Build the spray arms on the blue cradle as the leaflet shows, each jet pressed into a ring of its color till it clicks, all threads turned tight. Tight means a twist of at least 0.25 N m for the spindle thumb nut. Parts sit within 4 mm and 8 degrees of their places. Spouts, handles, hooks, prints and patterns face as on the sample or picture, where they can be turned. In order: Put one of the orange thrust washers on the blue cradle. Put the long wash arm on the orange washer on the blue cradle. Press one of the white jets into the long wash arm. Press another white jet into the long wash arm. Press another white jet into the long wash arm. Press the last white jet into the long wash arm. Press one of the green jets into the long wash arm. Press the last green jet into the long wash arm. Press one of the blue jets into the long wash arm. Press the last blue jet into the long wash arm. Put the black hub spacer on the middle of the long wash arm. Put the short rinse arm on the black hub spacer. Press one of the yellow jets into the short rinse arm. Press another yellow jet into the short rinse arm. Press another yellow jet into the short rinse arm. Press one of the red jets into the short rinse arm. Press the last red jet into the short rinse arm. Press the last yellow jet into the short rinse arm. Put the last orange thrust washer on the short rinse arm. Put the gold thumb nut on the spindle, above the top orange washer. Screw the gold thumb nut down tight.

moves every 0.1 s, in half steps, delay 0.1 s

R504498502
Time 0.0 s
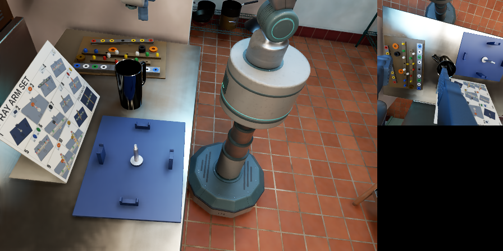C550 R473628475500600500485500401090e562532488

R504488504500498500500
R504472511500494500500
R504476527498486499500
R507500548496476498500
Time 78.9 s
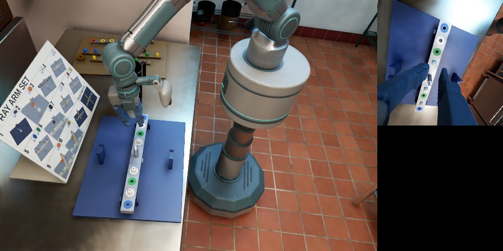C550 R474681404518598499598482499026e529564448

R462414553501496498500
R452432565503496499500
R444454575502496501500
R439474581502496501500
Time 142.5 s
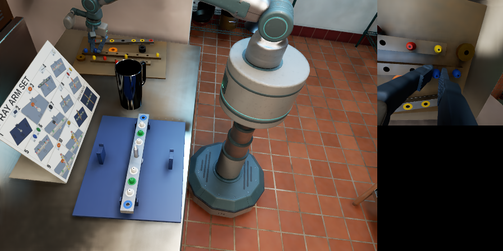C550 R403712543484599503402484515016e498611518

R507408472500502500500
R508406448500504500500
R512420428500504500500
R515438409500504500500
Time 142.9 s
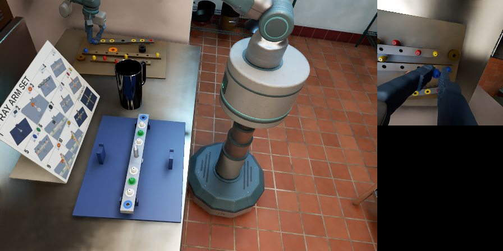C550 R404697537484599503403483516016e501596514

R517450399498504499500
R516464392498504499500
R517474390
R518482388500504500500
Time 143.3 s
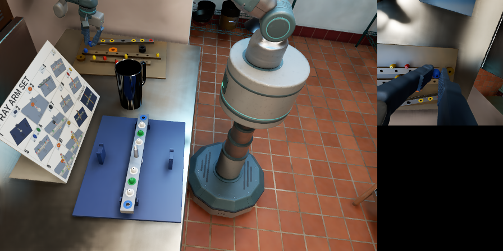C550 R408686514484599503403483519016e505583503

R520486389
R522488390500504500500
R525488392
R530488392498502499500
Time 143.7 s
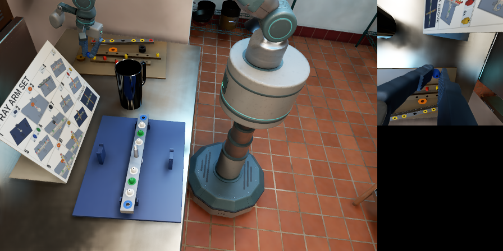C550 R412683490484599504404483522016e507577491

R532488393498502499500
R537490395500502500500
R541488397500500500500
R549488399500496500500
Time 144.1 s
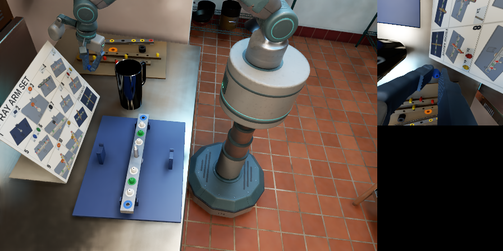C550 R418682467484599505404483523016e511572479

R552490401498494499500
R558490404498494499500
R560490407498494499500
R564490409499494502500
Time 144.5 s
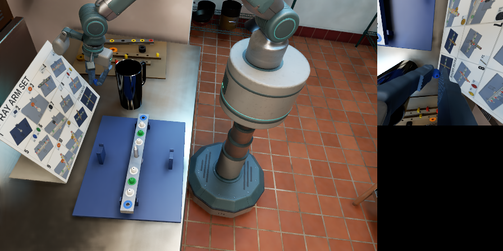C550 R429680446483599504403483520016e517567469

R565492407500494500500
R561494405500494500500
R558496404498494499500
R553498404498494499500
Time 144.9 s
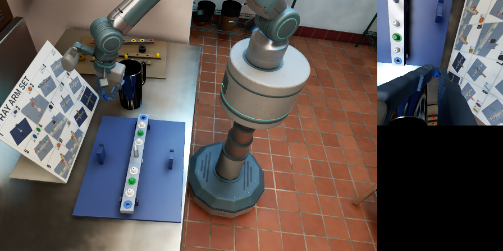C550 R442679426483598503403482516016e524563459

R549500402
R547502398500496500500
R543502396500496500500
R539504396497496501500
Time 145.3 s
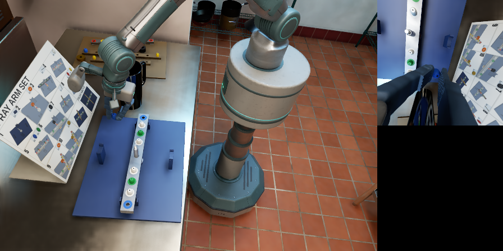C550 R452680404483598503402482512015e529564449

R536508397497496501500
R533508395500494500500
R532510393500494500500
R528512391
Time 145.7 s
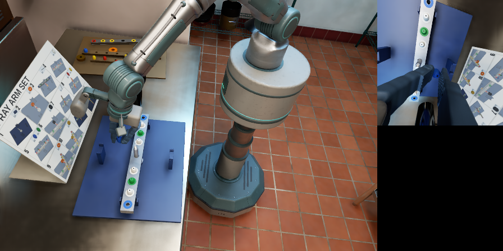C550 R459682382483598503402482509015e532570437

R526514395497496501500
R527520397497494501500
R526528399
R525540405499496502500
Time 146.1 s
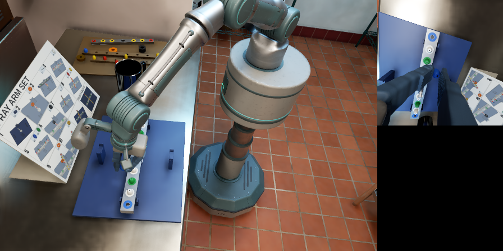C550 R464686359483598502402483506015e534583425

R523550418499494502500
R517554444
R510554471
R504542491
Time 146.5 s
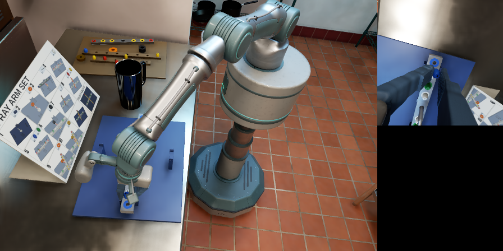C550 R468696344482598502402482503015e536601415

R503528499
R503512504
R503502504
hold
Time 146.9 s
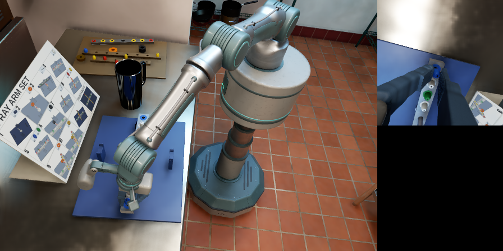C550 R468703342482598501402482503015e535607413

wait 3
R503496504
R504496506
hold
hold
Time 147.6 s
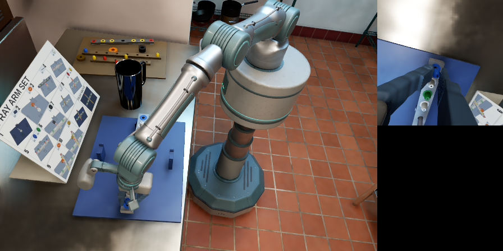C550 R468703343482598501402482503015e535607413

hold
hold
R503496504
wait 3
R502496501502498510500
R502498501502498519500
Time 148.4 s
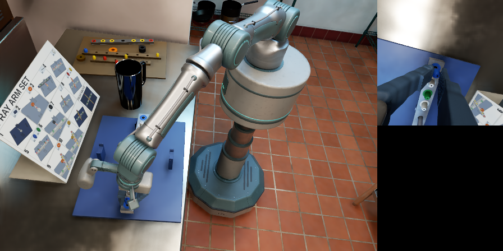C550 R468703343481598501402481503015e535606413

R504498500502500523500
R504498502503500521500
R502500501502500514500
R501506503
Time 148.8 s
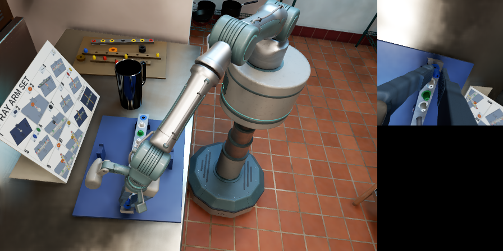C550 R468703343467594502406467502015e539601412

R503508504
R503506504
R504502502
hold
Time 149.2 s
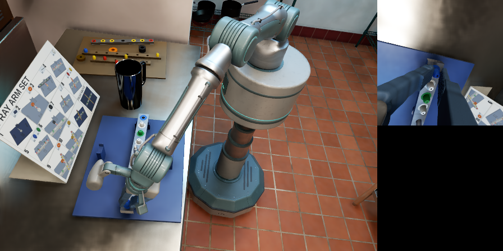C550 R468706343466594503406466502015e540602411

hold
R503496504
R503496504500500500490
R503502504
R504506502
R504506502
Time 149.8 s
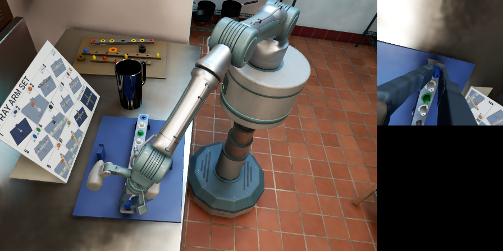C550 R468706343466594503406466502015e540603411

R501502503
R501508503
R500514504
R500522504
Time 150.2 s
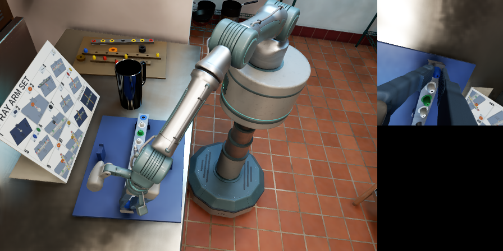C550 R468707343466594503406466502015e539604411

R498528504
hold
R498524504
R501512503
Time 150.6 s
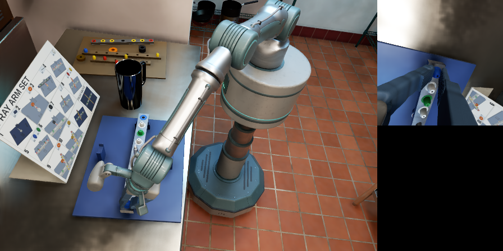C550 R468707343466594502406466502015e539605411

R504500502
R504496502
R503492504
hold
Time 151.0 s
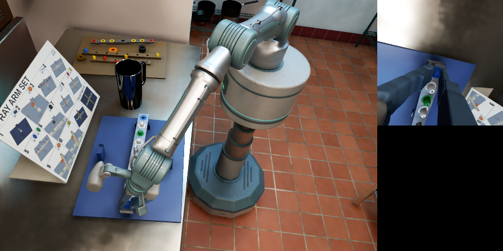C550 R468707343466594503406466503015e539604411

hold
hold
R505492503500500500510
hold
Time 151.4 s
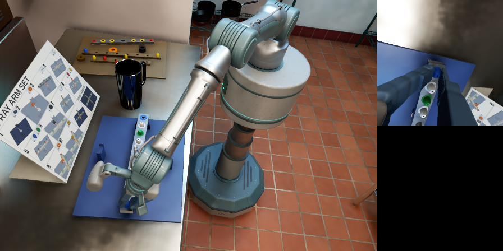C550 R468707343466594502406466502015e539603411

R504494502
hold
hold
R503498504
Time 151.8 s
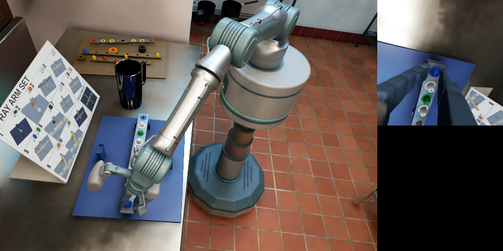C550 R468706343466594503406466503025e540603411

R503488504
R503468504
R502442505
R500420513503498499500
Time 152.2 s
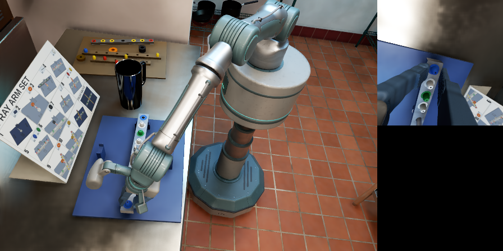C550 R468703343466594502406466502025e540601412

R493408528505498498500
R487408547505496498500
R480418566508496497500
R476432584508494497500
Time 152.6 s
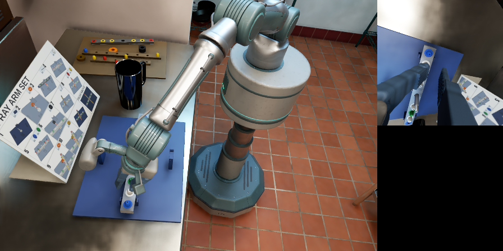C550 R466685350467594505406467499025e540589416

R471452593508494497500
R468466600508496497500
R467478602508496497500
R467484605508496497500
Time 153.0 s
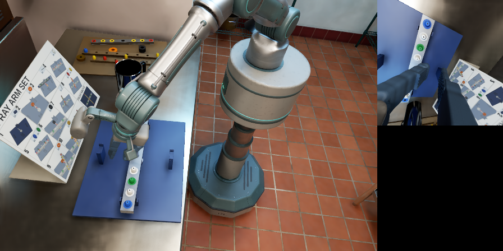C550 R459676369468594509405469494025e538576427

R467490606507496499500
R465494605507496499500
R466496604507496499500
R464494603505498498500
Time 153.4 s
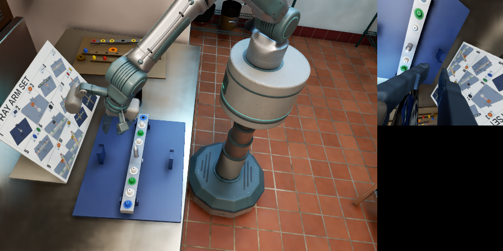C550 R451674391469594512405470489025e535568437

R464494603505498498500
R461496604505496498500
R460498601504494500500
R459498600504492500500
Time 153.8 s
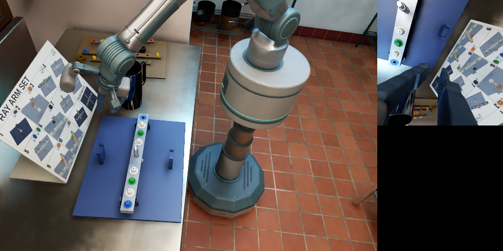C550 R442674413470594514405472485025e530564447

R457496599504490500500
R456498601505488498500
R454500600505486498500
R453500597504484500500
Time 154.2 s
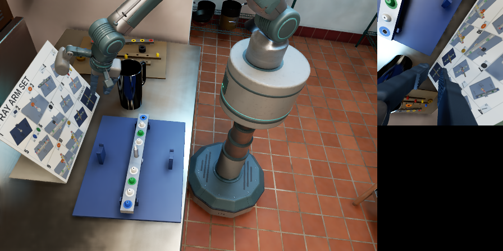C550 R434674431470594515406473478025e526563457

R453500597506484501500
R453498597506484501500
R455500598506484501500
R457500599505486498500
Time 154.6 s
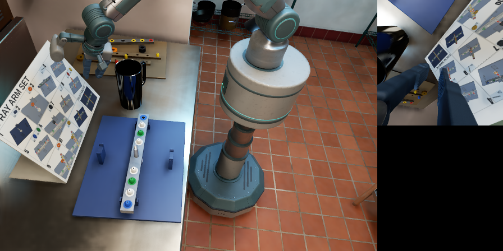C550 R421675454468594515410475464025e520564467

R459498600504488500500
R460498601502492501500
R462498602502494501500
R466498604503494499500
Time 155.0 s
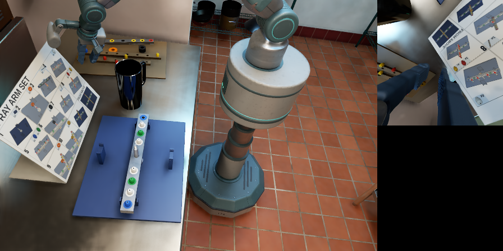C550 R412676475468594514413477457025e516567477

R466498604503492499500
R466496604502492501500
R467498605502492501500
R470496604503492499500
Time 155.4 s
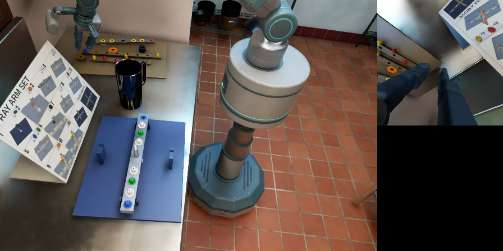C550 R405676494468594514415478452025e511571488

R472500605503492499500
R472504605503492499500
R473514603503492499500
R472522600502490501500
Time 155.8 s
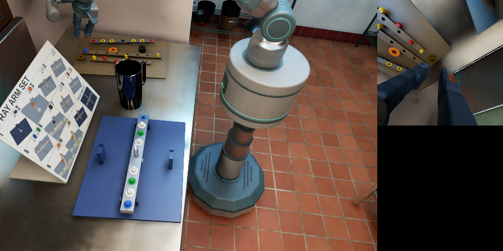C550 R397677519468594513418480446025e507578499

R475536595503490499500
R476552587504490500500
R481570569504488500500
R486580549504490502500
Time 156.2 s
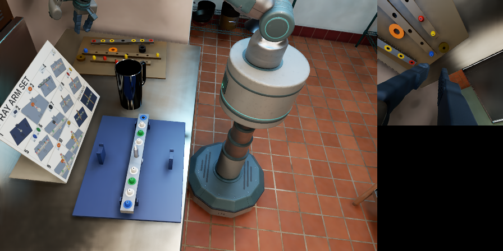C550 R392686538468594513423482439025e502592510

R494578530502492501500
R497568514
R501552503502498501500
R504536497
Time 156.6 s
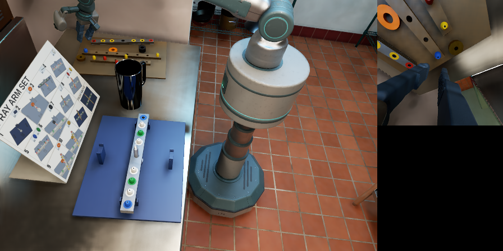C550 R389702544468594512426483435025e498608515

R504518497
hold
hold
hold
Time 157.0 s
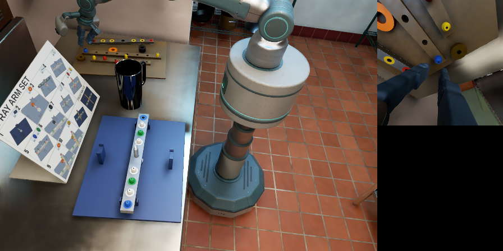C550 R390706544468594512426483435025e497611515

hold
hold
R504498496
hold
R504496496
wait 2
